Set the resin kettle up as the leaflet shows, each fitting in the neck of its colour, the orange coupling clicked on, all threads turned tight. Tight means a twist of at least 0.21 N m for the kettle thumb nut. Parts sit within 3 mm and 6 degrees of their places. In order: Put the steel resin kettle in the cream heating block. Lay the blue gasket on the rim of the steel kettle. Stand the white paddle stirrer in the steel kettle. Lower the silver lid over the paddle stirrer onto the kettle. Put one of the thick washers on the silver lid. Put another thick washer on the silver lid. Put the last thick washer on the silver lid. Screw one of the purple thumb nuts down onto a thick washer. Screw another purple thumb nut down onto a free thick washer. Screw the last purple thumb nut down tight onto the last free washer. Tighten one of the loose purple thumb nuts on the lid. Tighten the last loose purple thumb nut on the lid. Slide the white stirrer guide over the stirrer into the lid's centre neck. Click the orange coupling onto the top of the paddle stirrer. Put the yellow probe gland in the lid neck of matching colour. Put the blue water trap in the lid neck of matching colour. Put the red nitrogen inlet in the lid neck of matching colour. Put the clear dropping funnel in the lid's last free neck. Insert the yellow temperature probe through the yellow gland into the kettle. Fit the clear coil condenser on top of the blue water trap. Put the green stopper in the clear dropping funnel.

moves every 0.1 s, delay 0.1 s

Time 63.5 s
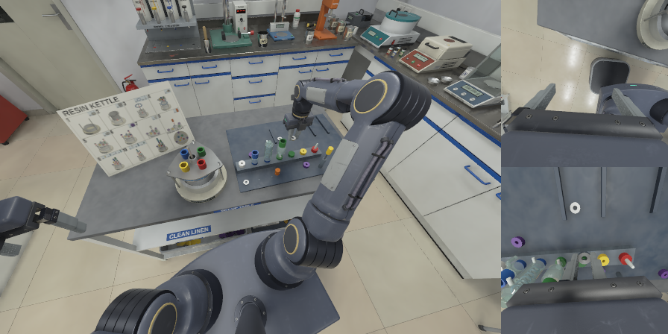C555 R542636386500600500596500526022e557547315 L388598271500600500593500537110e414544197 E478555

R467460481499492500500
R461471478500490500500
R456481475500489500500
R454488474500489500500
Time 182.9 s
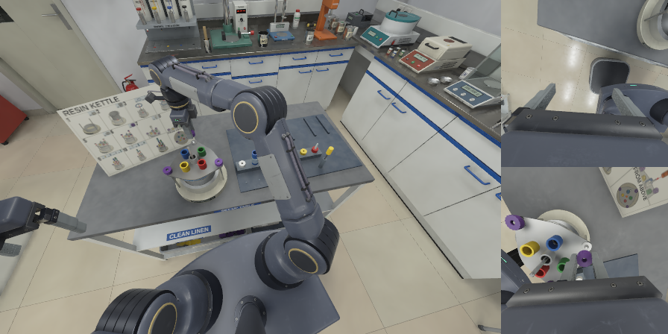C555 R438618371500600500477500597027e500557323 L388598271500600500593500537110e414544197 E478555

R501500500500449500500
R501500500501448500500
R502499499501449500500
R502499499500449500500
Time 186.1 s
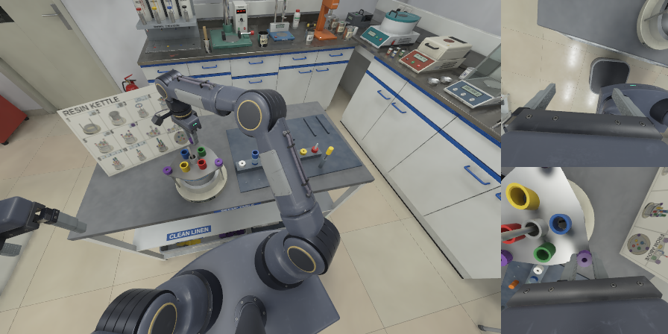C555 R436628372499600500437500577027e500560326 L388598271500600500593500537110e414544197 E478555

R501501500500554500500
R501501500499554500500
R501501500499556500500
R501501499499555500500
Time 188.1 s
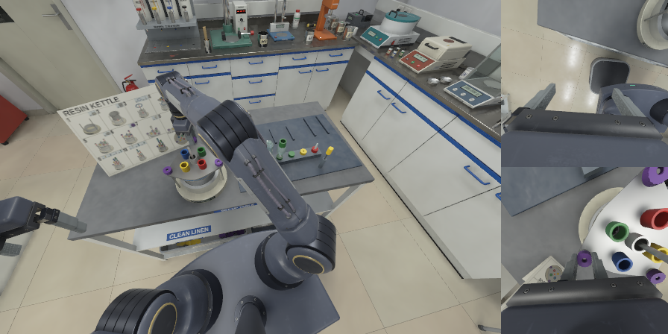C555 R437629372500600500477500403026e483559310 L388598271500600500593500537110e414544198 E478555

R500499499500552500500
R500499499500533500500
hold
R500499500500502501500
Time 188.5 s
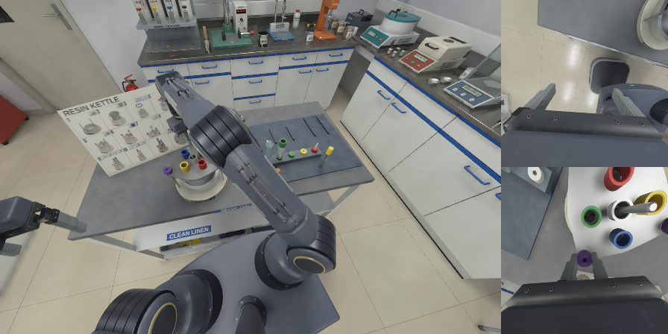C555 R437629372500600500434500425026e481560308 L388598271500600500593500537110e414544198 E478555

hold
hold
R500499499500500500510
hold
hold
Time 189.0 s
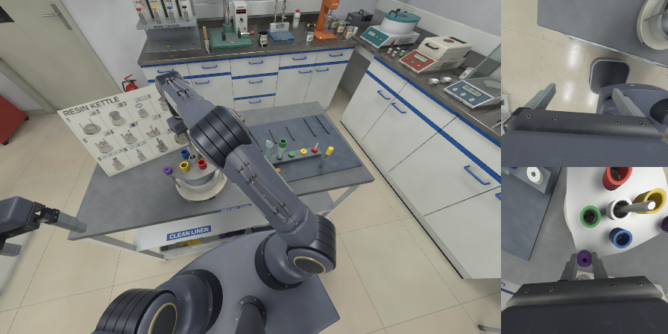C555 R437629372500600500433500426026e481560308 L388598271500600500593500537110e414544197 E478555

hold
hold
hold
R501499499500496501500
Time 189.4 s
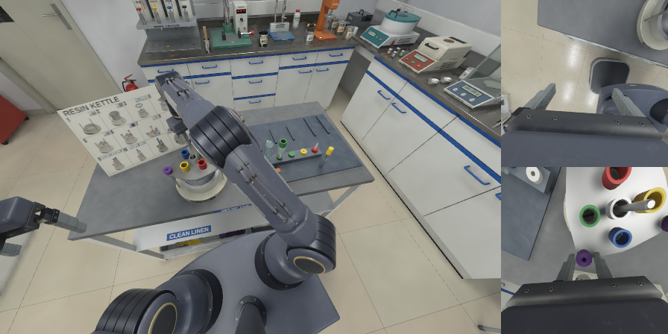C555 R437629372500600500433500426036e481560308 L388598271500600500593500537110e415544197 E478555

R501499500500478501500
R502499500500459500500
R502499500500450500500
R501499499500447500500
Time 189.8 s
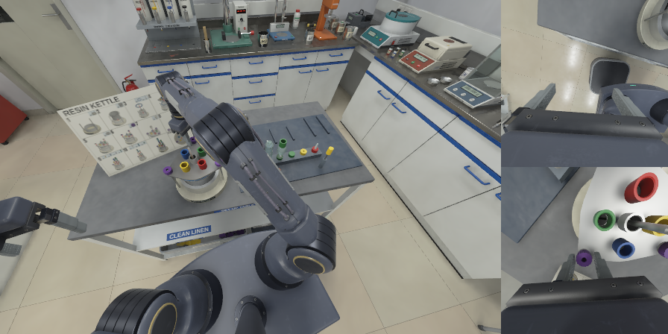C555 R437629372500600500478500402036e484559310 L388598271500600500593500537110e414544197 E478555

R501499499501448500500
R501499500501447501500
R501499500500447501500
R502499499500448500500
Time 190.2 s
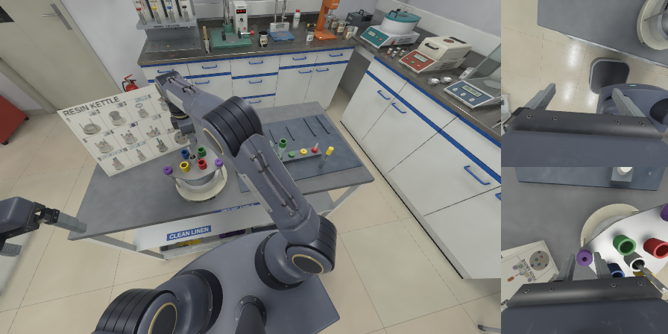C555 R436629372499600500554500416036e487558313 L388598271500600500593500537110e414544197 E478555

R502499499500449500500
R501499499500448500500
R501500500500448500500
R501499500500447500500
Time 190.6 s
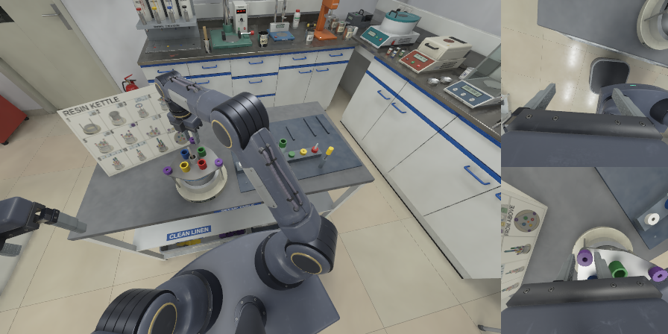C555 R436629372500600500598500479036e491558317 L388598271500600500593500537110e414544197 E478555

R502499499500449500500
R502499499500448500500
R501500499500447501500
R501499500500447501500
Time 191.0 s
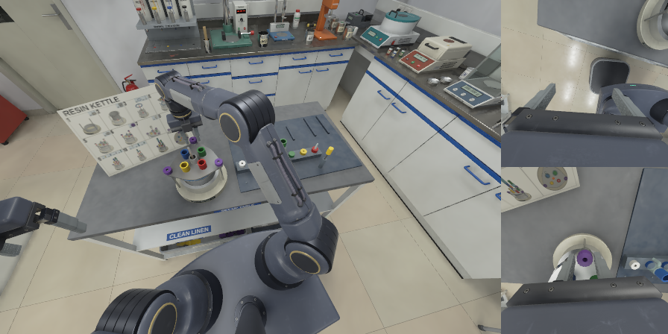C555 R436629372500600499585500553036e494558320 L388598271500600500593500537110e414544197 E478555

R501499500501447500500
R501499500501448500500
R501499499500449500500
R502499499500447500500
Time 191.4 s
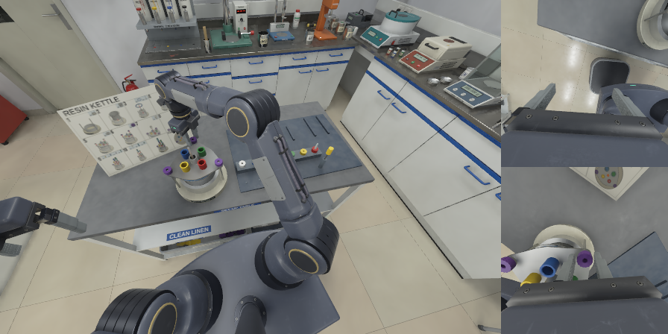C555 R436628372500600500522500597036e497559323 L388598271500600500593500537110e414544197 E478555

R502500499500447500500
R502500499500447501500
R501499499500447501500
R501499500501448500500
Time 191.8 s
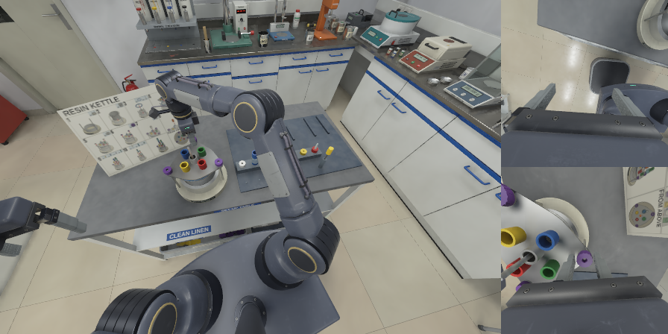C555 R437628372500600500446500584036e500560326 L388598271500600500593500537110e414544197 E478555

R501500500501448500500
R501500499500449500500
R501499499500447500500
R501499500500447500500
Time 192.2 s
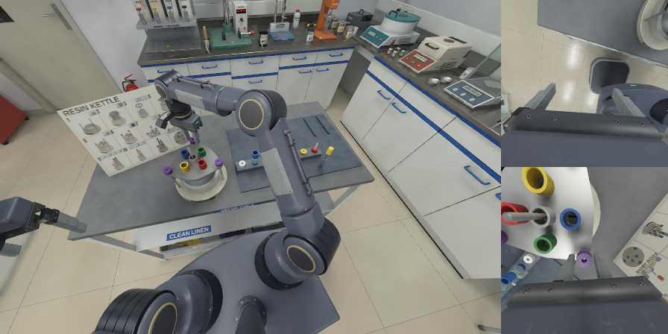C555 R436629372500600500402500522036e502562329 L388598271500600500593500537110e414544197 E478555

R501499500500448500500
R501499499500451501500
R502499499500470501500
R502499499500489500500
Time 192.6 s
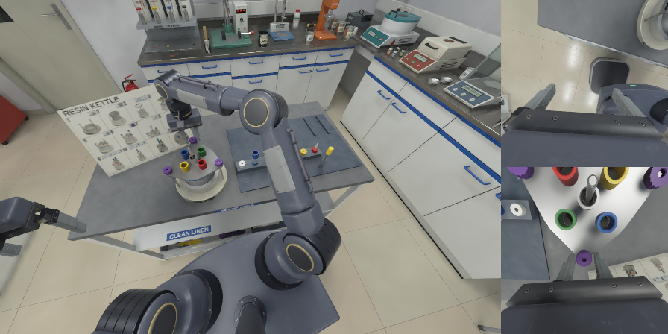C555 R436628372500600500409500458036e504564332 L388598271500600500593500537110e414544197 E478555

hold
R500500499500500500464
R501500500
hold
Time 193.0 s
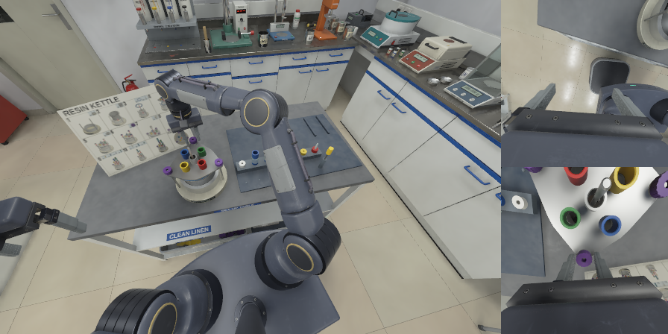C555 R436629372500600500410500456036e504564332 L388598271500600500593500537110e414544197 E478555

hold
R501499499
hold
R501499499500504500500
R501499499500522500500
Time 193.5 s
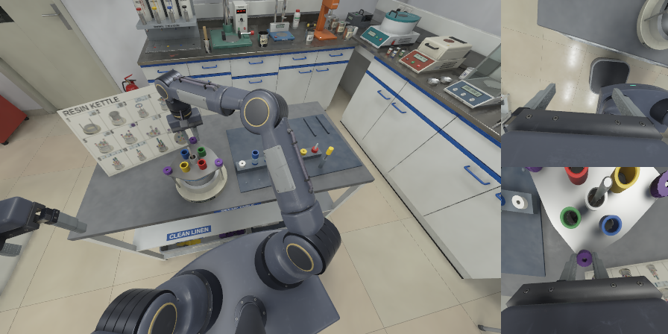C555 R436629372500600500410500457028e504564332 L388598271500600500593500537110e414544197 E478555

R501499499500542500500
R501499499500551500500
R501499499500552500500
R501499499500553500500
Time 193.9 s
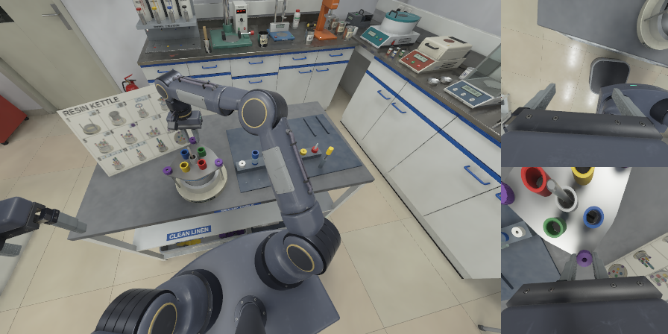C555 R437629372500600500401500516028e502562329 L388598271500600500593500537110e414544197 E478555

R500499499500552500500
R500499499500552500500e492495490
R500499499500553500500
R500499499500552500500
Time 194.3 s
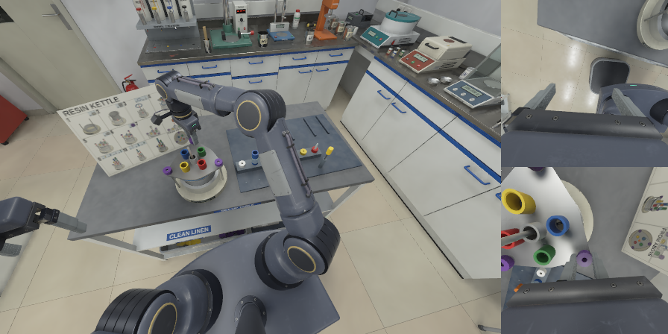C555 R437629372500600500442500581028e499560325 L388598271500600500593500537110e414544197 E478555

R500499499500552500500
R500499499500552500500
R500499499499552500500
R500499499499552500500
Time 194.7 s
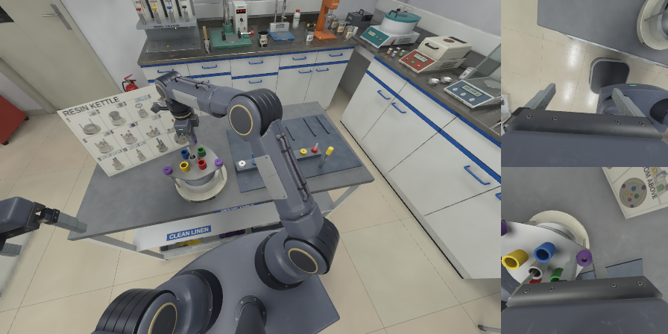C555 R437629372500600500516500599028e497558322 L388598271500600500593500537110e414544197 E478555

R500499500500553500500
R500499500500552500500
R500499500500552501500
R500499500500553501500
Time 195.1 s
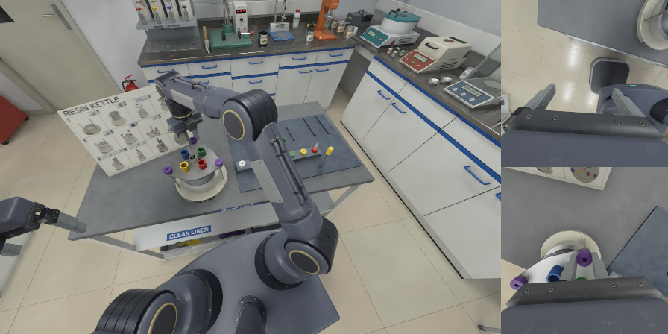C555 R437629372500600500581500559028e494558319 L388598271500600500593500537110e414544197 E478555

R500499500500554500500
R500499500500552500500
R500499500500552501500
R500499500500553501500
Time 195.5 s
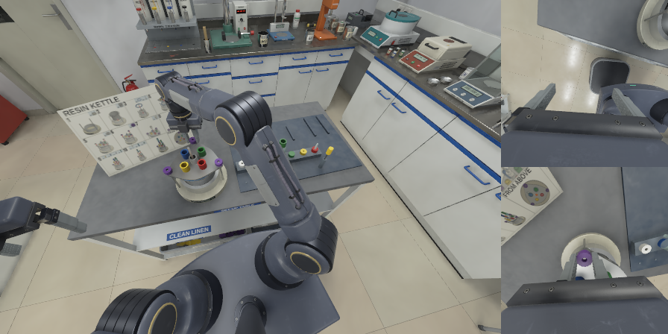C555 R437629372500600500599500485028e490557316 L388599271500600500593500537110e414544197 E478555

R500499500500554500500
R500499500500553500500
R501499500500552501500
R501499500500552500500
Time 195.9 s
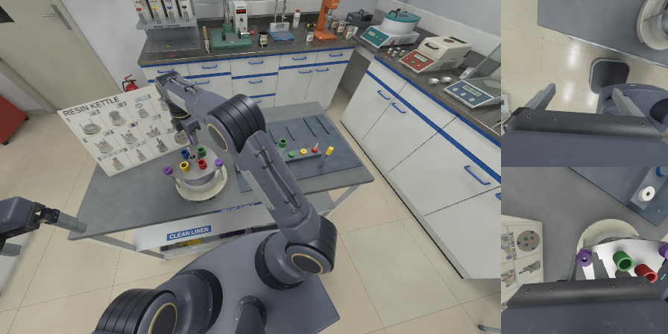C555 R436629372500600500558500418028e487558313 L388599271500600500593500537110e414544197 E478555

R501499500500552500500
R501499499500551500500
R501499499500553500500
R501499499500552500500
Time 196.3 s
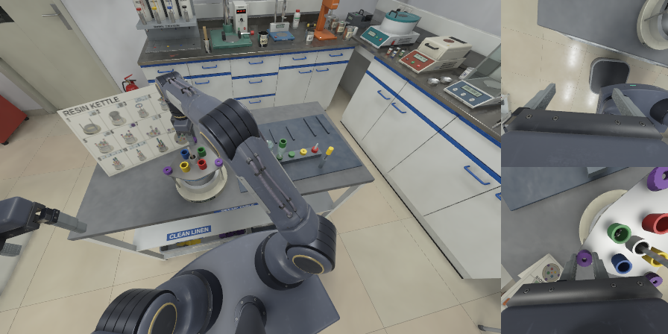C555 R437629372500600500484500401028e484559310 L388599271500600500593500537110e414544197 E478555

R501499499500549500500
R501499499500531500500e492504495
R501499499500512500500
hold
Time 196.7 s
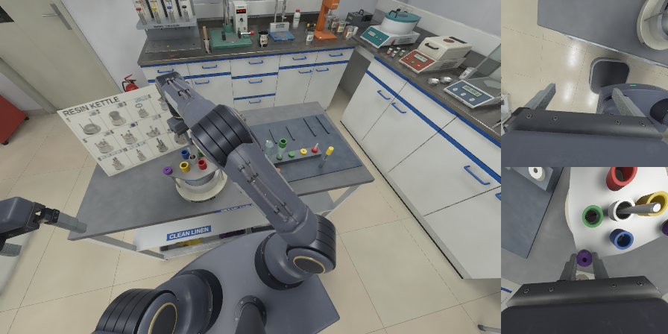C555 R437629372500600500433500425028e481560308 L388599271500600500593500537110e414544197 E478555

hold
R501499499500500500510
R501499499500500500508
hold
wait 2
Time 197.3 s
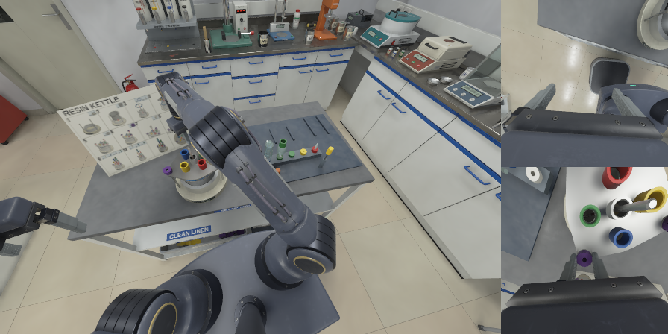C555 R436629372500600500433500426038e481560308 L388598271500600500593500537110e414544197 E478555

hold
R502499500500496500500
R501499500500478500500
R501499500500459501500
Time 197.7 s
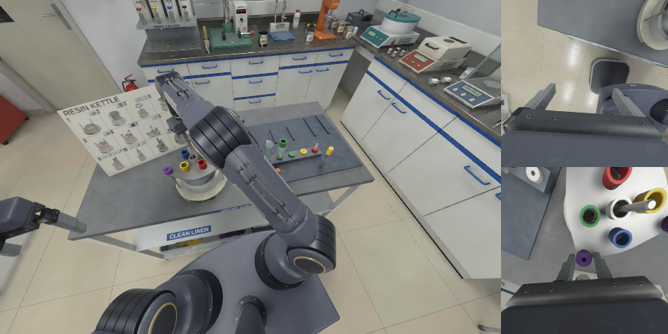C555 R437629372500600500438500422036e481560308 L388598271500600500593500537110e415544197 E478555

R502499500500450501500
R502499499500448500500
R501500499500446500500
R501500500500447500500
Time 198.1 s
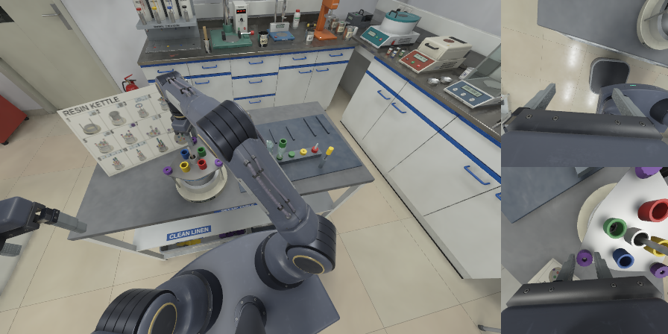C555 R436629372500600500507500400036e485558311 L388598271500600500593500537110e414544197 E478555

R501499500501447501500
R501499499501447501500
R502499499500448500500
R502499500500447500500
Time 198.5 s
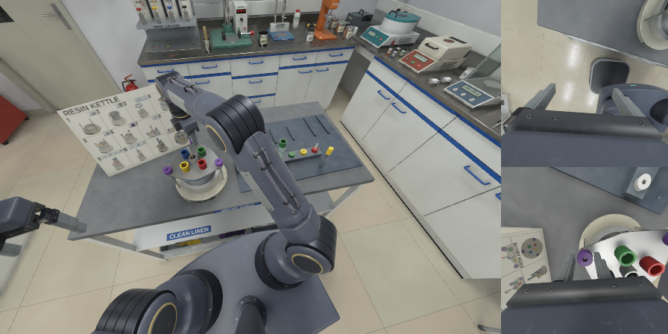C555 R436629372499600500576501435036e489557315 L388598271500600500593500537110e414544197 E478555

R502499500500448500500
R501499499500447500500
R501499499500448500500
R501499499500447500500
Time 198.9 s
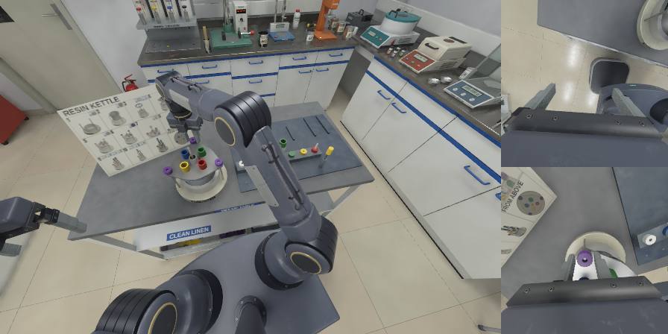C555 R436629372500600500600500507036e492558318 L388598271500600500593500537110e414544197 E478555

R501499499500447500500
R501499500500447500500
R502499500501448501500
R502500499500449501500
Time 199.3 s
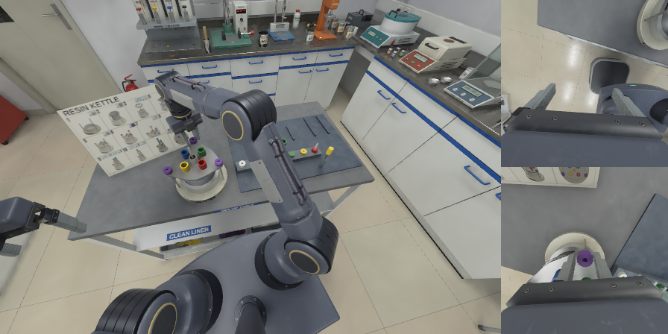C555 R436629372500600500565500576036e496558321 L388598271500600500593500537110e414544197 E478555

R501499499500448500500
R501500500501449500500
R501499499501448500500
R502499499500447500500
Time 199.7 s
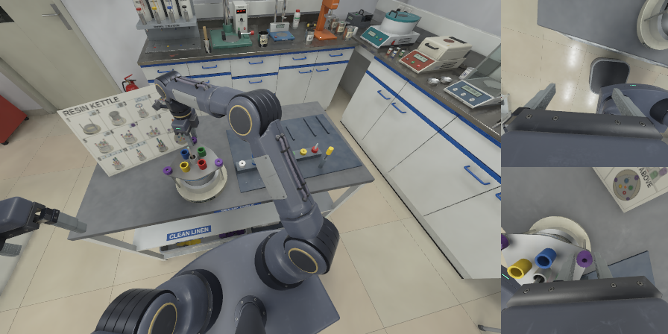C555 R436629372500600500493500600036e499559325 L388598271500600500593500537110e414544197 E478555

R501499499500447500500
R501500500500447500500
R501500499500448500500
R501499499500448501500
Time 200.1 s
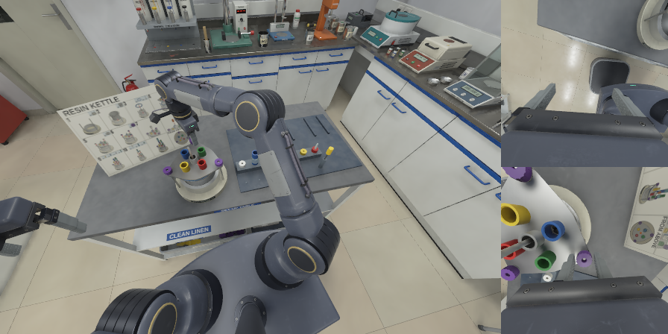C555 R436629372500600500424500565036e501561328 L388598271500600500593500537110e414544197 E478555

R501499499500447501500
R502499500500448500500
R502499500501448500500
R501499500501449501500
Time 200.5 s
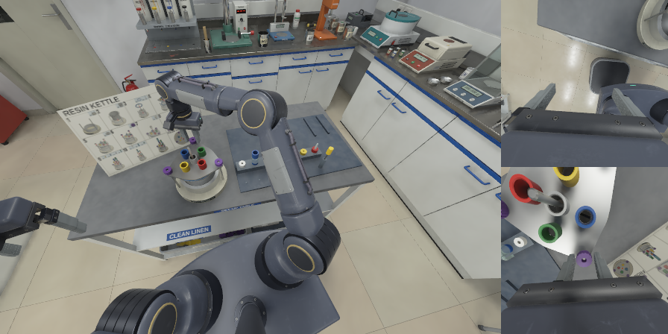C555 R436629372500600500400500493036e503563331 L388598271500600500593500537110e414544197 E478555

R501500499500447501500
R501500499500451500500
R501500499500469500500
R501499499
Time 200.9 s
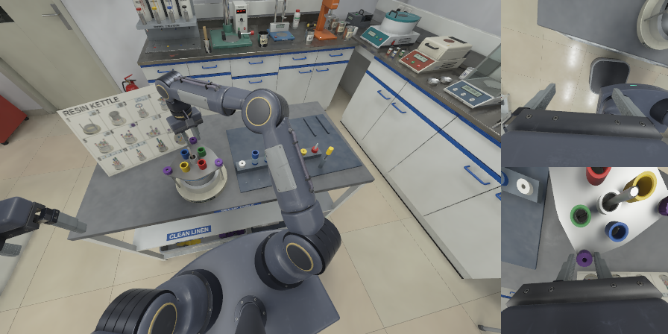C555 R436629372500600500431500428036e505565333 L388598271500600500593500537110e414544197 E478555

R502499499500499500500
R501499500500500500464
hold
hold
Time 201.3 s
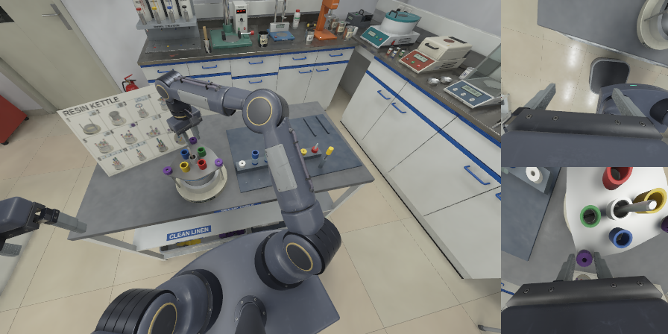C555 R436629372500600500434500425036e504565333 L388598271500600500593500537110e414544197 E478555

hold
hold
hold
R501499499500504500500
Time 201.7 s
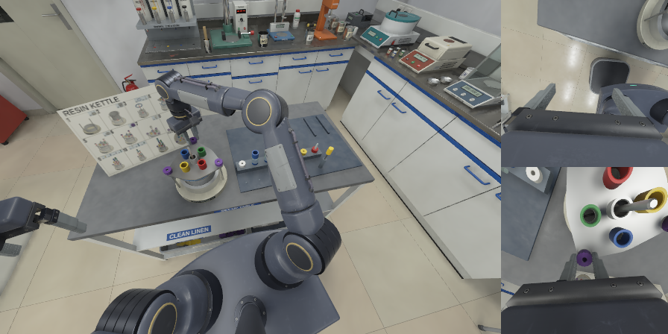C555 R436629372500600500434500425028e504565333 L388598271500600500593500537110e414544197 E478555

R501499499500522500500
R501499499500542500500
R501499499500551500500
R501499499500551500500
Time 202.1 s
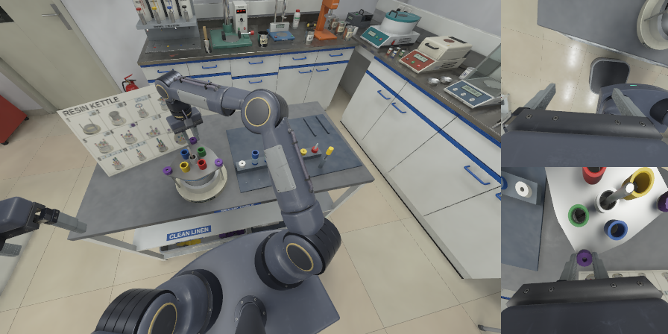C555 R436629372500600500409500459028e503563331 L388598271500600500593500537110e414544197 E478555

R501499499500552500500
R501499498500553500500
R501499498500553500500
R500499498500552500500
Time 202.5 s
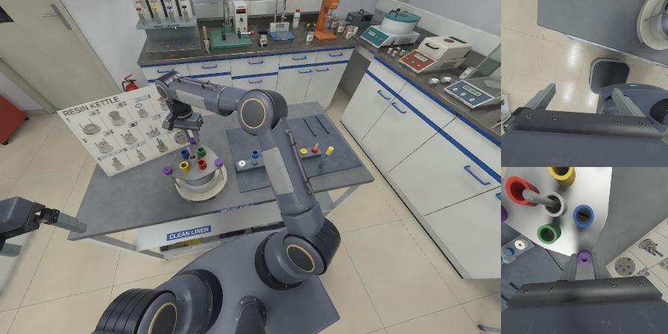C555 R437629372500600500407500535028e502561328 L388598271500600500593500537110e414544197 E478555

R500499499499552500500
R500499499499553500500
R500499499500552500500
R500499499500552500500
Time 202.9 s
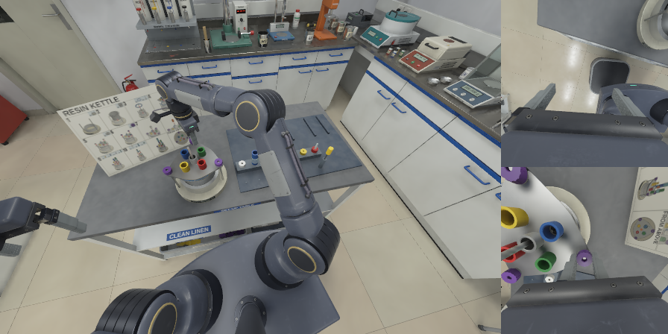C555 R437629372500600500458500591028e499560325 L388598271500600500593500537110e414544197 E478555

R500499499499554500500
R500499499499553500500
R499499499500553500500e490498490
R499499500500552500500
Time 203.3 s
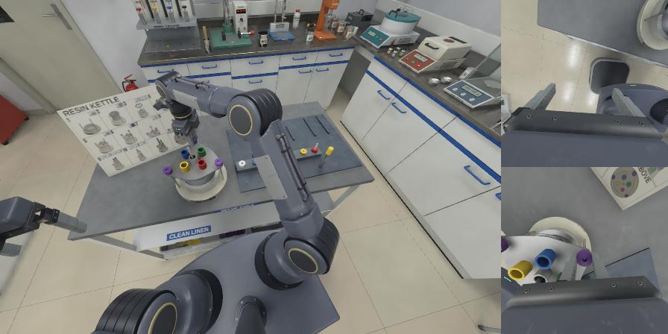C555 R437629372500600500535500594028e496558322 L388598271500600500593500537110e414544197 E478555

R499499500500552500500
R500499500500552501500
R500499500500552501500
R500499500500552500500
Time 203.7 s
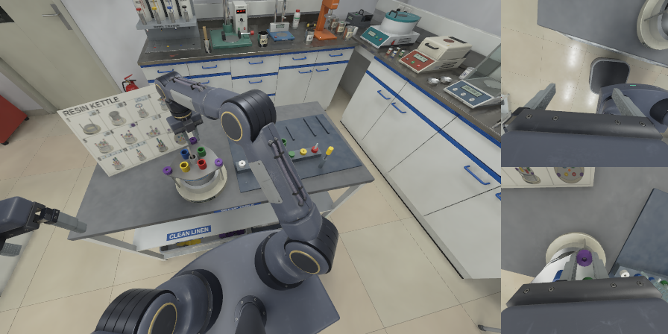C555 R437629372500600500591500541028e493558318 L388598271500600500593500537110e414544197 E478555

R500499500500552500500
R500499500500552500500
R500499500500552500500
R500499500500553500500
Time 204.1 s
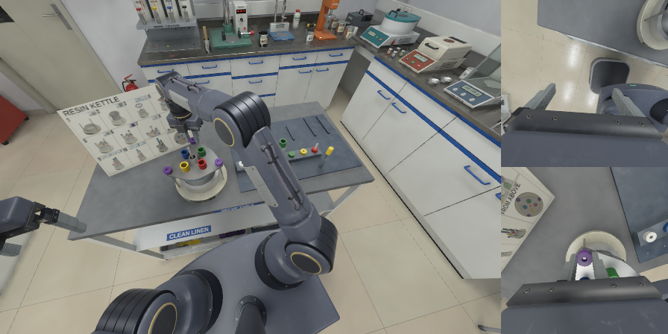C555 R436629372500600500594500465028e489558315 L388598271500600500593500537110e414544197 E478555

R501499500500553500500
R501499500500551500500
R501499500500553500500
R501499500500553500500
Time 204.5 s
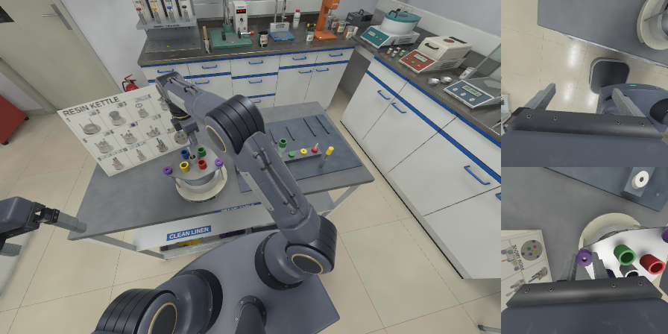C555 R436629372500600500541500409028e486558312 L388598271500600500593500537110e414544197 E478555

R501499500500552500500
R501499499500553500500
R501499499500552500500
R501499499499548500500
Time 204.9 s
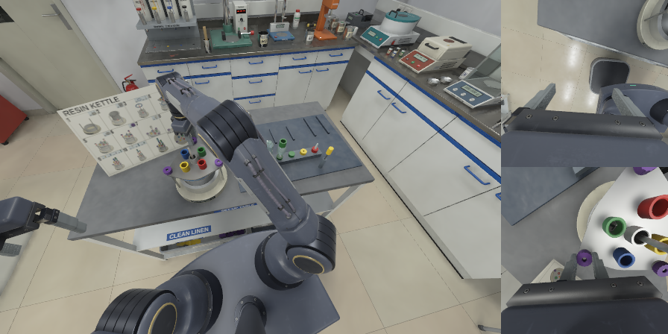C555 R436629372500600500465500406028e483559309 L388598271500600500593500537110e414544197 E478555

R501499499499531500500e492505495
hold
hold
R501499499500500500500
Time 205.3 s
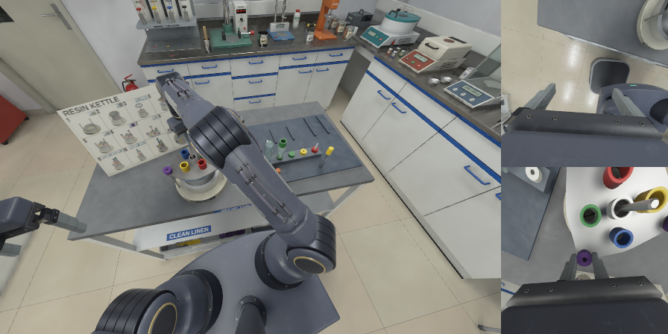C555 R436629372500600500433500426028e481560308 L388598271500600500593500537110e414544197 E478555

hold
R501499499500500500510
R501499499500500500508
hold
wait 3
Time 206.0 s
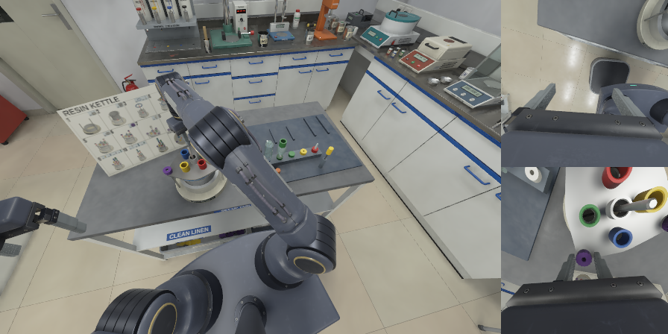C555 R436629372500600500433500426036e481560308 L388598271500600500593500537110e415544197 E478555

R502500500500496500500
R502499500500478500500
R502499499500459500500
R501499499500449500500
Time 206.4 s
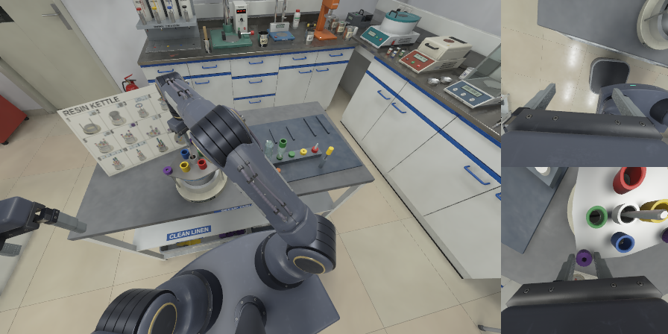C555 R436629372500600500460500408036e482559309 L388598271500600500593500537110e415544197 E478555

R501499500500448500500
R501499500500448501500
R502499500500448501500
R502499499500447500500
